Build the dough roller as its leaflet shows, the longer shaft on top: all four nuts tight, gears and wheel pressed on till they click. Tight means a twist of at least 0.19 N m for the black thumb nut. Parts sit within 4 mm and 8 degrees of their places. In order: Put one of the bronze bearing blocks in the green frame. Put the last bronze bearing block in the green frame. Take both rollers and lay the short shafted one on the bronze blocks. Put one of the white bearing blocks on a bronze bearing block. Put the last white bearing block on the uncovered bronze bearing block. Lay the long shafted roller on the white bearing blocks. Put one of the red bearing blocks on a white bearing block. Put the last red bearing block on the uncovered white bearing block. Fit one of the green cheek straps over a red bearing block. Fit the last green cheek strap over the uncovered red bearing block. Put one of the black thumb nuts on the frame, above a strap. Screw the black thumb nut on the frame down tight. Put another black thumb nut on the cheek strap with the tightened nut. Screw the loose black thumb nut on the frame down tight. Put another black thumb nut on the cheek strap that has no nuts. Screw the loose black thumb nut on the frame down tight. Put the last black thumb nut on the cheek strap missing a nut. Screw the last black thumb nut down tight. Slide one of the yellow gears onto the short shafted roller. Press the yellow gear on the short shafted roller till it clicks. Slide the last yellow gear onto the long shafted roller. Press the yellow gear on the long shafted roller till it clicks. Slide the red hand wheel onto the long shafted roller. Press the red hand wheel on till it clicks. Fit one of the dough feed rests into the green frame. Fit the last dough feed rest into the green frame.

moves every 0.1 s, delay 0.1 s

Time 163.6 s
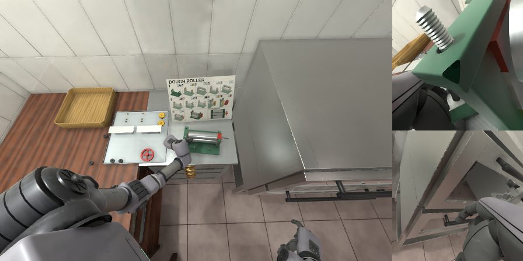C565 R588683222500600500569500572062t515494624i525599625m505544574r489540566l473537559e512655154 L461737340498600503569503428018t516476609i523431610m505457575r489460566l473462560e439656257 E543563

L500503500
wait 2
Lt500497500i500503500
Lt500495500i500505500
hold
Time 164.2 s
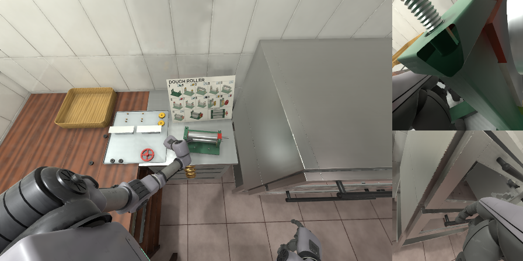C565 R588683222500600500569500572062t515494624i525599625m505544574r489540566l473537559e512655154 L461738340499600503569503428017t516476608i523432610m505457575r489460566l473462560e439656257 E543563

Li500505500
Li500505500
Li500505500
Lt500501500i500502499m500500499
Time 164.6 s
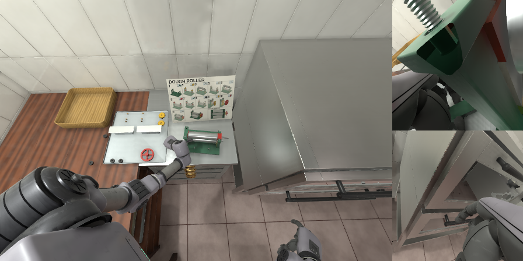C565 R588683222500600500569500572062t515494624i525599625m505544574r489540566l473537559e512655154 L461738340499600503569503428010t516472608i522438610m505457575r489460566l473462560e439656257 E543563

Lt501495498i500505496m500500497r500500498l500500498
Lt501490496i499509494r500500497
Lt501489496m500500497l500500497
Lt501488496i499511495m500500497r500500497
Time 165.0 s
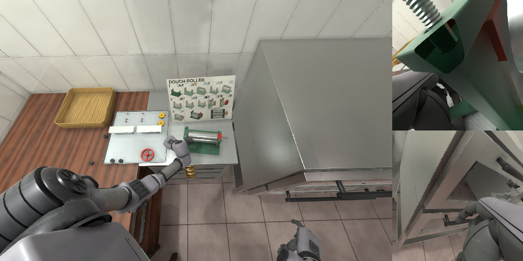C565 R588683222500600500569500572062t515494624i525599625m505544574r489540566l473537559e512655154 L461738340499600503569503428009t516471607i522439609m505456572r489460565l473462558e439656257 E543563

Lm500500497r500500497l500500498
Lm500500497l500500498
Lt502488496i499512494m500500497r500500497l500500498
L500498500
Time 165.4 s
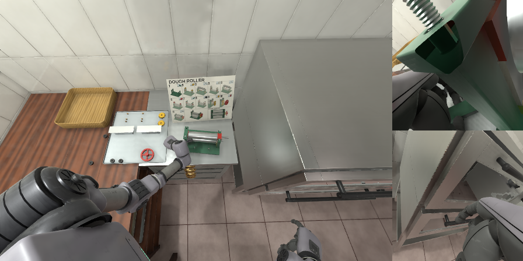C565 R588683222500600500569500572062t515494624i525599625m505544574r489540566l473537559e512655154 L461738340499600503569503428008t515471607i522440609m505456569r489460561l473462556e439656257 E543563

L500493500m500500497r500499497l500499498
L501481501500501500500
L502467501500502500500m500500497r500499498l500499498
L504454500500503500500
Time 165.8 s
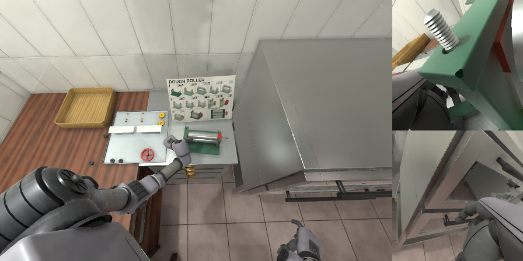C565 R588683222500600500569500572062t515494624i525599625m505544574r489540566l473537559e512655154 L461734340499600503569503427008t515471608i522440610m505456565r488459558l473461553e438656256 E543563

L505444500500505500500
L507443501500507501500m500499499r500499499l500499499
L510446501500509501500
L517458501499514500500
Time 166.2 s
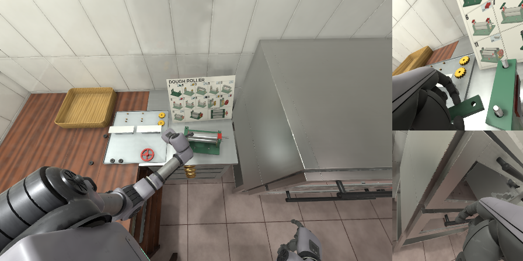C565 R588683222500600500569500572062t515494624i525599625m505544574r489540566l473537559e512655154 L463712340499600504563504422008t515471608i522440610m505456563r488458557l472461552e433657251 E543563

L525473501499522500500
L531487501500528500500
L535495502500533500500
L537499502500535500500
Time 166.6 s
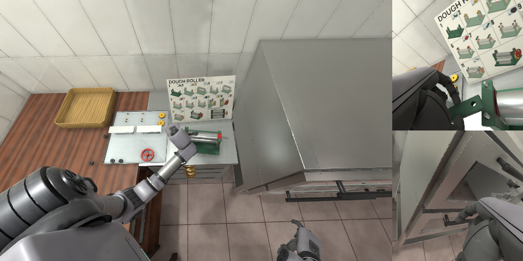C565 R588683222500600500569500572062t515494624i525599625m505544574r489540566l473537559e512655154 L473699340499600503537503407009t515471608i522440610m505455563r488458556l472460552e436657248 E543563

L538500502501534499500
L539500502500535499500
L538500502500535499500
L538500503500535499500
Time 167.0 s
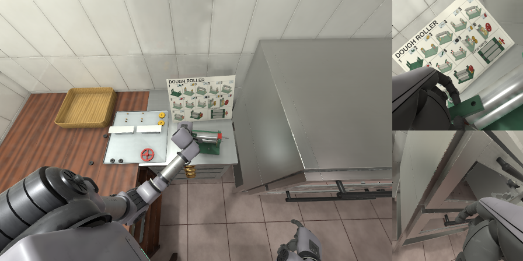C565 R588683222500600500569500572062t515494624i525599625m505544574r489540566l473537559e512655154 L489699341500600503486503401009t515471608i522440610m505455563r488458556l472460552e439657248 E543563

L538500502500535499500
L539500502500536499500
L538500502500535499500
L537500503500535500500
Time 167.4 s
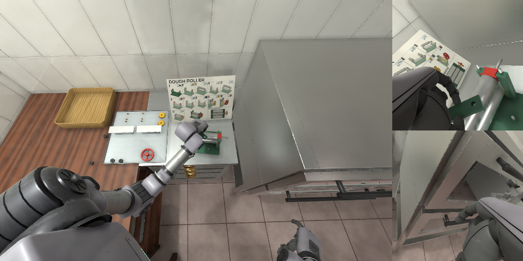C565 R588683222500600500569500572062t515494624i525599625m505544574r489540566l473537559e512655154 L506699341502600503438503422009t515471608i522440610m505455563r488458556l472460552e444656255 E543563

L538500502499535500500
L537500502499534499500
L536500502499533499500
L529500502499527500500
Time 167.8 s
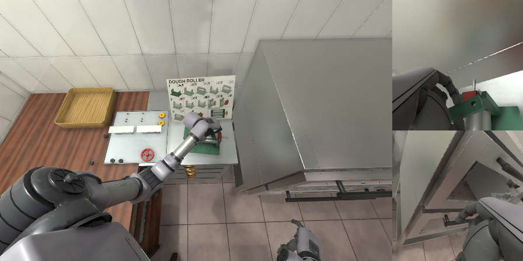C565 R588683222500600500569500572062t515494624i525599625m505544574r489540566l473537559e512655154 L522699342503600501407503463009t515471608i522440610m505455563r488458556l472460552e452653268 E543563

L521499502500519500500
L511500500500511499500
hold
L501500500
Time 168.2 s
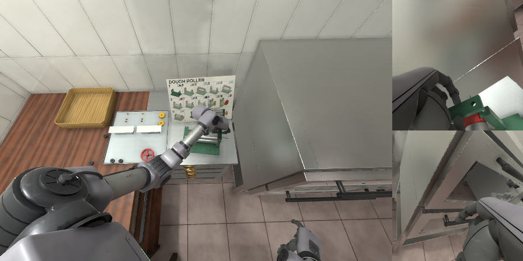C565 R588683222500600500569500572062t515494624i525599625m505544574r489540566l473537559e512655154 L532699342504600500400504493009t515471608i522440610m505455563r488458556l472460552e460648277 E543563

hold
hold
L500504499499499501500
L501509499498498501500
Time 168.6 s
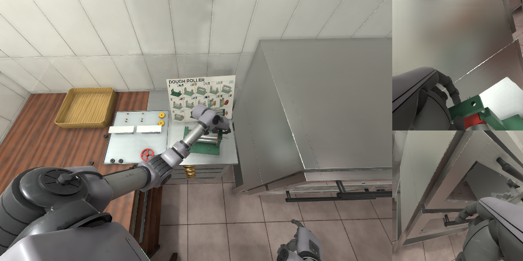C565 R588683222500600500569500572062t515494624i525599625m505544574r489540566l473537559e512655154 L532699342504600500400504493009t515471608i522440610m505455563r488458556l472460552e460647277 E543563

L501510499
L500509500500499500500
L500507500
L500504500
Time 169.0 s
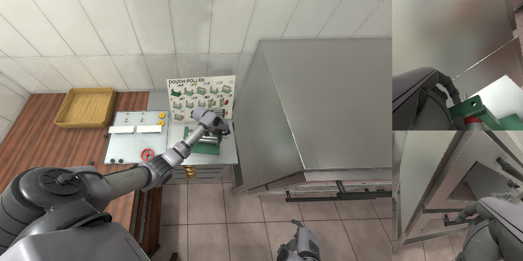C565 R588683222500600500569500572062t515494624i525599625m505544574r489540566l473537559e512655154 L532703342503600498400503491009t515471608i522440610m505455563r488458556l472460552e461647277 E543563

L501501500
hold
L500500500
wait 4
L499500500
hold
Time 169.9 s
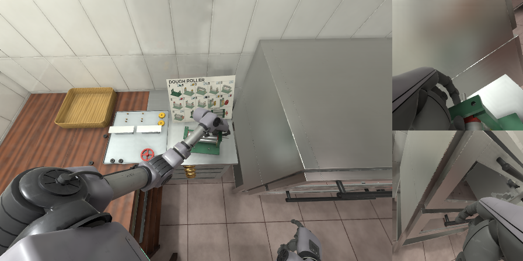C565 R588683222500600500569500572062t515494624i525599625m505544574r489540566l473537559e512655154 L533704342503600499400503491009t515471608i522440610m505455563r488458556l472460552e461647277 E543563

hold
hold
L500501500
L500503500
L500505500
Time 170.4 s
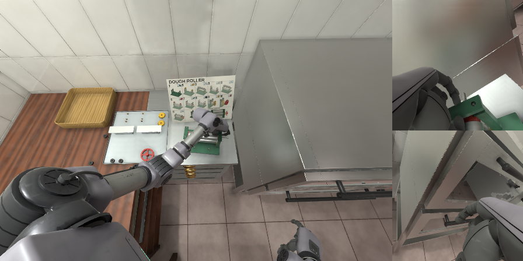C565 R588683222500600500569500572062t515494624i525599625m505544574r489540566l473537559e512655154 L532704342503600499400503491009t515471608i522440610m505455563r488458556l472460552e461647277 E543563

L500506500
L500505500
L500504500
hold
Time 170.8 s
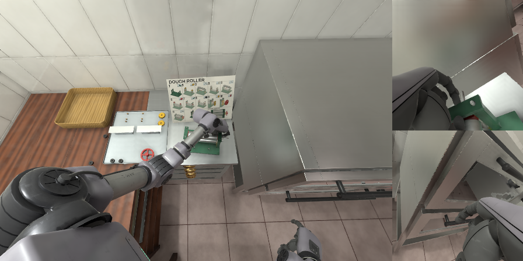C565 R588683222500600500569500572062t515494624i525599625m505544574r489540566l473537559e512655154 L532707342503600499400503491009t515471608i522440610m505455563r488458556l472460552e461647278 E543563

hold
L500501500t502491497i499509496r500499500l500500499
Lt501497499i500503499r500499500l500500499
L500500500t500501500i500499500r500501500l500500501
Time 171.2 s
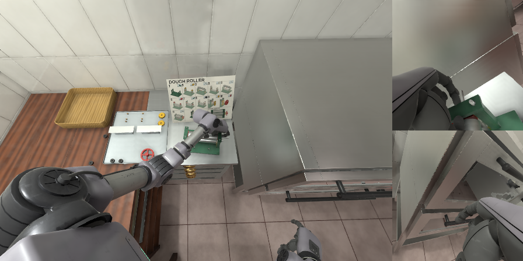C565 R588683222500600500569500572062t515494624i525599625m505544574r489540566l473537559e512655154 L532707342503600499400503491009t515471608i522440610m505455563r488458556l472460551e461647278 E543563

Lr500501500l500500501
Lt500501500
Lt500502500i500499499
Lt500504500i500497499
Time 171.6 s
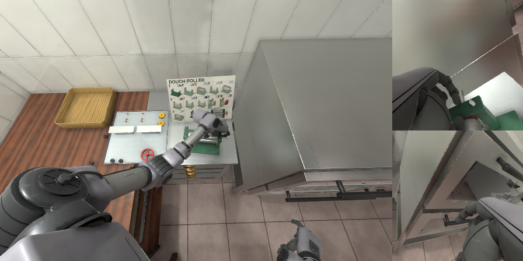C565 R588683222500600500569500572062t515494624i525599625m505544574r489540566l473537559e512655154 L532707342503600499400503491010t515472608i522438610m505455563r488458556l472460552e462647278 E543563

Lt500507501i501493500m500501503r500501503l500501502
Lm500501507r500501505l500501504
Lt500503501m500502507r500501507l500501505
Lm500500506r500501506l500501505
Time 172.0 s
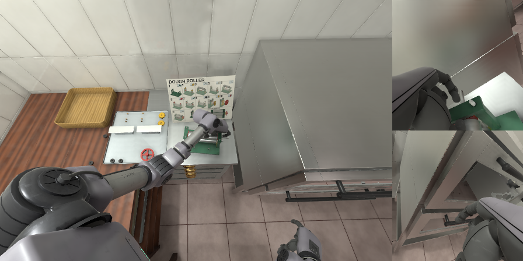C565 R588683222500600500569500572062t515494624i525599625m505544574r489540566l473537559e512655154 L532707342503600499400503491018t515478608i523432610m505456566r488459559l473461554e462647278 E543563

Lm500500505r500501505
L500500500l500501502
L500496500
L500490500t501501501l500500501
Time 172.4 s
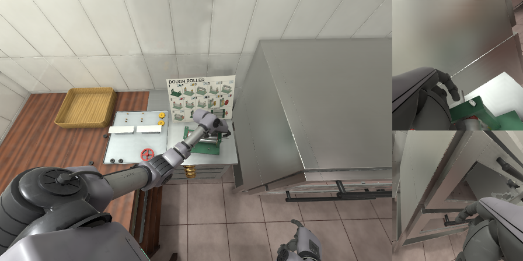C565 R588683222500600500569500572062t515494624i525599625m505544574r489540566l473537559e512655154 L532707342503600499400503491019t515478608i523431610m505457573r489460565l473462559e462647278 E543563

L500482500t500499500
L500476500t500498500
L500477500
L500481500
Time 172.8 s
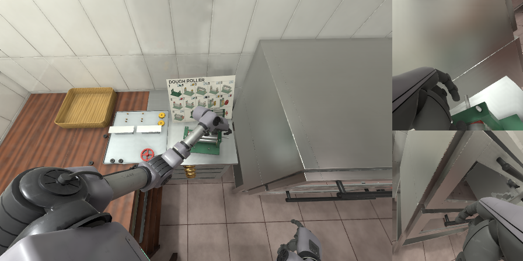C565 R588683222500600500569500572062t515494624i525599625m505544574r489540566l473537559e512655154 L532700342503600499400503491019t515478609i523431610m505457574r489460566l473462559e461647277 E543563

L500490500
hold
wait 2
Lt500500501i500499502m500500501
Lt500505508i501491510m500499512
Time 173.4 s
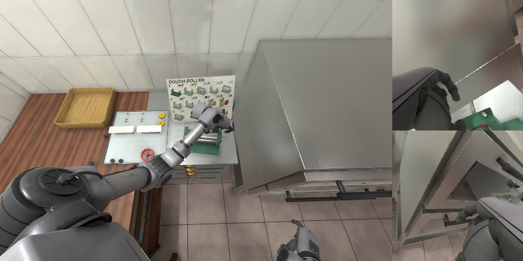C565 R588683222500600500569500572062t515494624i525599625m505544574r489540566l473537559e512655154 L532695342503600499400503491018t515477609i523431610m505457574r489460566l473462559e461647277 E543563

Lt500518514i502478515m500488533
Lt500528513i502471512m500458547
Lt500529507i502476505m500445539
Lt500519501m500450518
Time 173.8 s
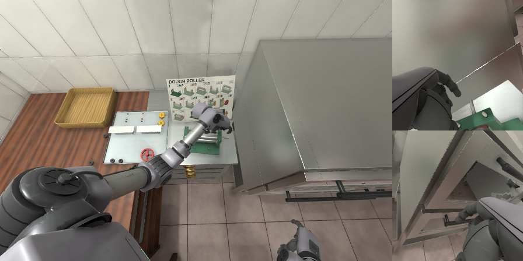C565 R588683222500600500569500572062t515494624i525599625m505544574r489540566l473537559e512655154 L532695342503600499400503491050t515492622i525409625m505446607r489460566l473462559e461647277 E543563

Lt500509499i501494499m500471503
Lt500503499
hold
hold
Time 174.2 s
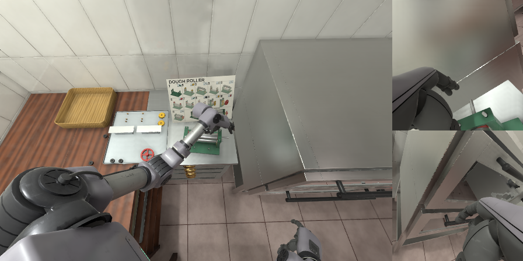C565 R588683222500600500569500572062t515494624i525599625m505544574r489540566l473537559e512655154 L532695342503600499400503491096t515512623i526395625m505395626r489460566l473462559e461647277 E543563

L491500503500494500500t500493501i500504501m500503500
L480500507500487500500t500489502i499507501m500507500
L465500512500479500500t500487501i499510501m500510500
L453500517499472501500t500488500i499507499m500511500
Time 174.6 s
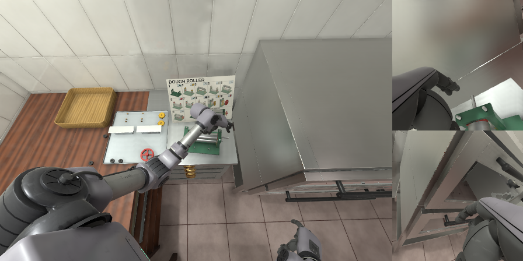C565 R588683222500600500569500572062t515494624i525599625m505544574r489540566l473537559e512655154 L528695343503600499402503482092t515506624i525401626m505397626r489460566l473462559e457649276 E543563

L445500519499467501500t500489500m500511500
L442499520500464501500t500490500i500504499m500511500
L442500520500464501500t500490500i499506500m500511500
L441500521500464501500t500489500i499509500m500511500
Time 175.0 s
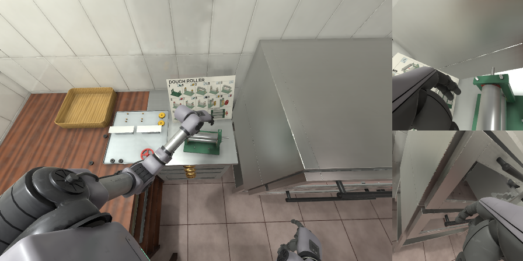C565 R588683222500600500569500572062t515494624i525599625m505544574r489540566l473537559e512655154 L506695351502600499421501439068t515492624i525409626m505411626r489460566l473462559e440653272 E543563

L443500521500465502500t500489500i499510500m500511500
L443500521500464502500t500491500i499510500m500511500
L444500520500465501500t500498500i499510500m500505500
L447500519500467501500t500498500i500505500m500505500
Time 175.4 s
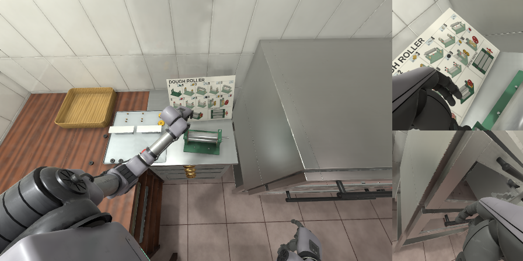C565 R588683222500600500569500572062t515494624i525599625m505544574r489540566l473537559e512655154 L481694361501600500463500407043t515480625i523420626m505424626r489460566l473462559e425653271 E543563

L459500515500475502500i499506500
L474500510500483502500t500498499i500502499m500503499
L487501505500491501500t501491498i500506499m500505498r500499498l500500498
Lt500499500i500502500m500501500r500500501l500501500
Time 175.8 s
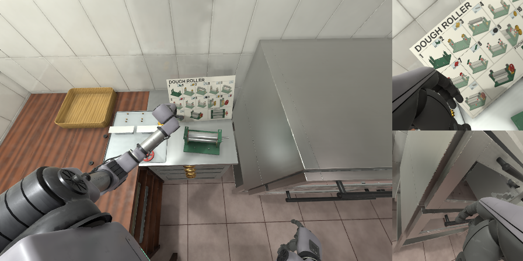C565 R588683222500600500569500572062t515494624i525599625m505544574r489540566l473537559e512655154 L463694367500600500500500400035t515478624i523428626m505429625r489460566l473462559e417650275 E543563

Lt500494499i500504499m500503499r500500499l500500499
Lt499504501i500499500m500498501r500500501l500500501
B500501501
Lr500500501 B499504508
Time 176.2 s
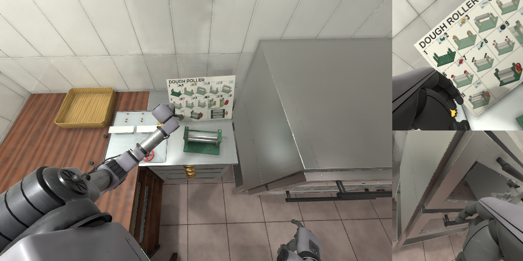C565 R588683222500600500569500572062t515494624i525599625m505544574r489540566l473537559e512655154 L462694368500600500503500400028t515474624i522431625m505431625r489460565l473462559e416650275 E543563

B498510520
B496518535
L498499501 B494525549
B492529558
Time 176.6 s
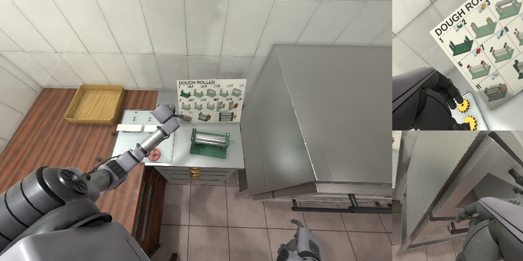C563 R589683231500600500568500574062t515494624i525599625m505544574r489540566l473537559e515655160 L459694374500600500505500400032t515477624i523429625m505430625r489460566l473462559e418650281 E543563

B491533567
B490535571
B490536573
B490536573
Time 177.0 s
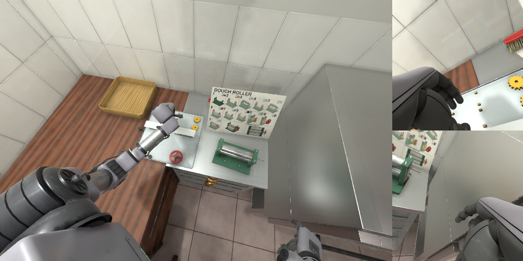C563 R591680230500600500566500575062t515494624i525599625m505544574r489540566l473537559e518652157 L459691370500600500507500400032t515477624i523429625m505430625r489460566l473462559e421647276 E543563

B491533567
B492530561
B494525551
B496519538
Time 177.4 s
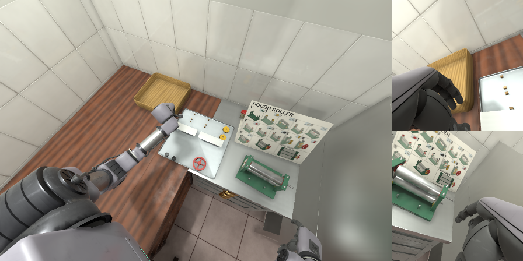C562 R590680231500600500568500574062t515494624i525599625m505544574r489540566l473537559e516652160 L461691374500600500505500400032t515477624i523429625m505430625r489460566l473462559e419647281 E543563

B497512524
B499504509
hold
hold
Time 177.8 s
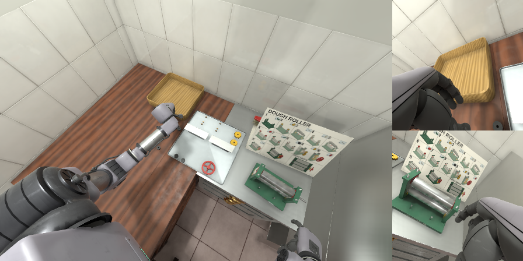C563 R590680226500600500569500573062t515494624i525599625m505544574r489540566l473537559e514652158 L462691371500600500503500400032t515477624i523429625m505430625r489460566l473462559e417647278 E543563

L500500500
hold
hold
L502507500
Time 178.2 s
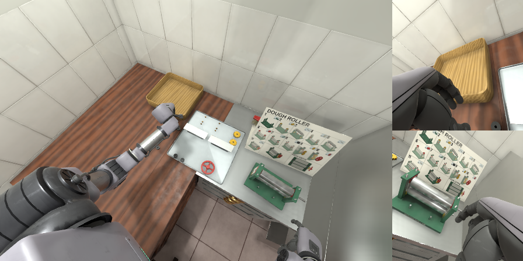C563 R593680228500600500568500573062t515494624i525599625m505544574r489540566l473537559e518652159 L465691372500600500504500400032t515477624i523429625m505430625r489460566l473462559e421647278 E543563

L504517501
L507529501500501500500
L509539501
L509547500500501500500
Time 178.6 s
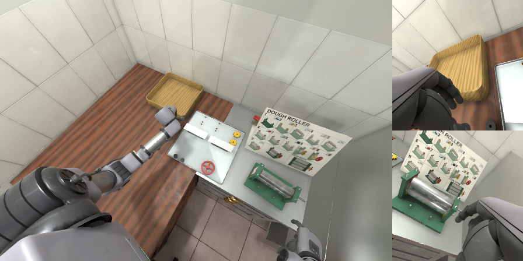C563 R593680228500600500568500573062t515494624i525599625m505544574r489540566l473537559e518652159 L467700372500600500503500400032t515477624i523429625m505430625r489460566l473462559e424648278 E543563

L508551500
L504548500
L502541500
L501531500
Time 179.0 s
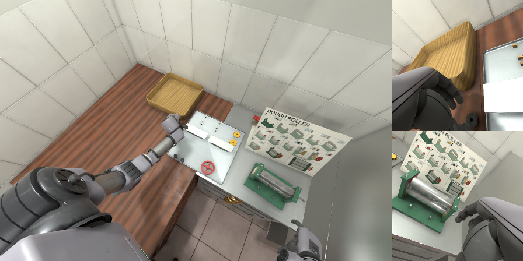C563 R593680228500600500568500573062t515494624i525599625m505544574r489540566l473537559e518652159 L470721372500600499502499400033t515477624i523429625m505430625r489460566l473462559e434649278 E543563

L501522500
L499513500
L499507500
L500503500
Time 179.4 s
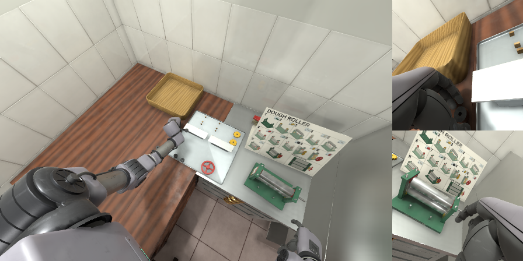C563 R593680228500600500568500573062t515494624i525599625m505544574r489540566l473537559e518652159 L470729372500600500502500400033t515477624i523429625m505430625r489460566l473462559e440649280 E543563

hold
L500500500
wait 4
L501500500
hold
hold
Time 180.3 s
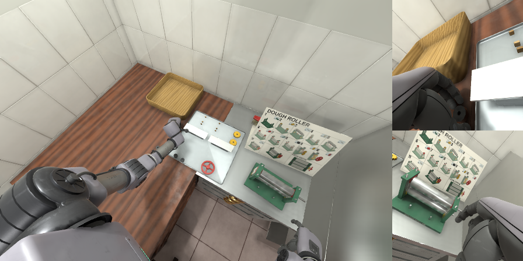C563 R593680228500600500568500573062t515494624i525599625m505544574r489540566l473537559e518652159 L470730372500600500502500400033t515477624i523429625m505430625r489460566l473462559e440649280 E543563

hold
Lt500496500i500502500m500503500
Lt500494500i500504500m500505500
Lm500505500
Lt500495500i500504500m500505500
Lt500496500i500504500m500505500
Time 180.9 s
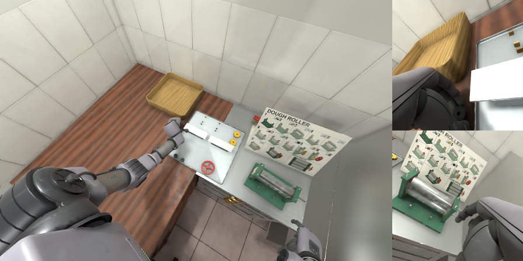C563 R593680228500600500568500573062t515494624i525599625m505544574r489540566l473537559e518652159 L470730372500600500502500400024t515472624i522433625m505434625r489460566l473462559e440649280 E543563

Lt500501500m500501500
Li500504501
Li500504500
Li500505500
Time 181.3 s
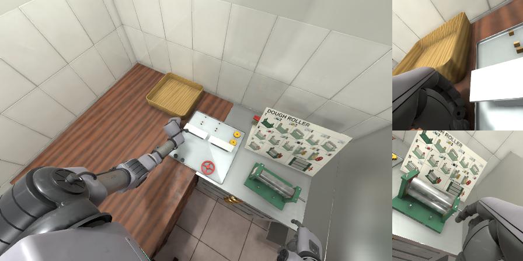C563 R593680228500600500568500573062t515494624i525599625m505544574r489540566l473537559e518652159 L470730372500600500502500400022t515472625i522436625m505436626r489460566l473462559e440649280 E543563

Lt501497500i500502500m500501500
Lt501488497i500504498m500505498r500500499l500500499
Lt502484496i500506498m500507498r500500497l500500497
Lt501484495i499507497m500507497
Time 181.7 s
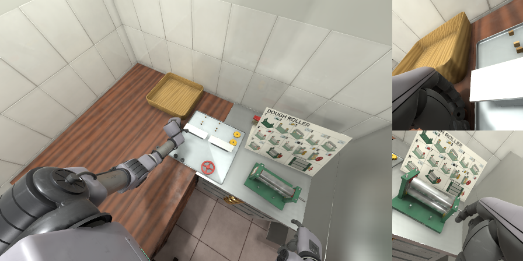C563 R593680228500600500568500573062t515494624i525599625m505544574r489540566l473537559e518652159 L470730372500600500502500400020t515472625i522439626m505437625r489460566l473462559e440649280 E543563

Lt502483495i499509497m500508497r500500497
Lt502481494i499511497m500509496r500500497l500500498
Ll500500498
L500498500r500500497l500500498
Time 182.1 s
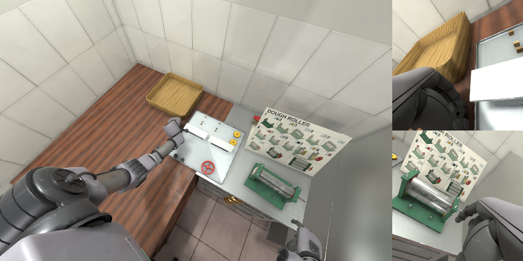C563 R593680228500600500568500573062t515494624i525599625m505544574r489540566l473537559e518652159 L470730372500600500502500400017t515470624i522439625m505437625r489460562l473462556e440649280 E543563

L500494499r500499497l500499498
L501486498500498500500
L504476496500494500500r500499497l500499498
L509466492500489500500
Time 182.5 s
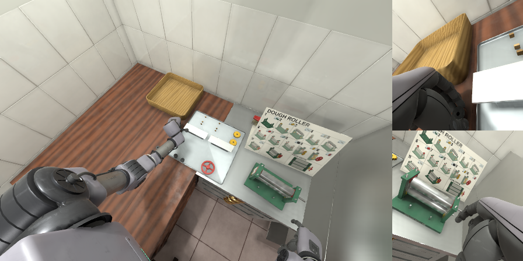C563 R593680228500600500568500573062t515494624i525599625m505544574r489540566l473537559e518652159 L471727372500600500503500400017t515470624i522439626m505437625r488459559l473461554e439649279 E543563

L512458488500484500500t502480493i499510496m500509496r500499498l500499498
L515455486500480500500t502477492i499512496m500511496
L517455484500476500500t503474491i499513495m500512495r500498499
L519457482499474500500t503473490i499514495l500499499
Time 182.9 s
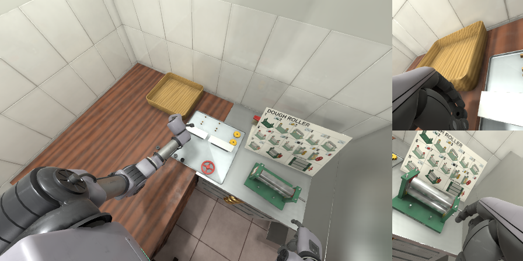C563 R593680228500600500568500573062t515494624i525599625m505544574r489540566l473537559e518652159 L475710367500600501525500403017t514470624i522439625m505437625r488458556l472460551e440651273 E543563

L519462481499474501500m500513494
L517471485499478501500
L513480489500484500500
L506489494500491501500
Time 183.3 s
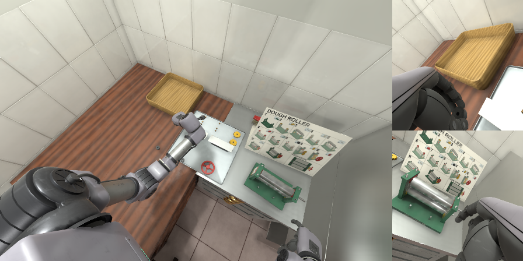C563 R593680228500600500568500573062t515494624i525599625m505544574r489540566l473537559e518652159 L483694360500600500558500419016t514469624i522440625m505437625r488457555l472460551e452650271 E543563

L503495497499496501500t504477492i499512496m500512495
L501499500499499500500t503482494i499509497m500509496
hold
hold
